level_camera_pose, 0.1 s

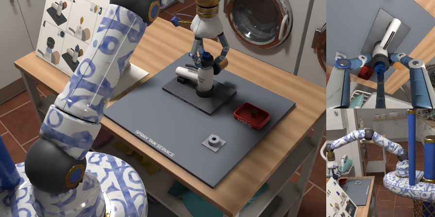R 93 693 964, 0 100 0, 69 0 72, 51, tips 0 -33 146, 30 17 147, -29 17 146. Base. Camera 1699, -3 68 73, 100 5 0
R523673491500600500569500572051t500500500i500500500m500500500 B500500500

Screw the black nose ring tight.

R523673491500600500527500596052
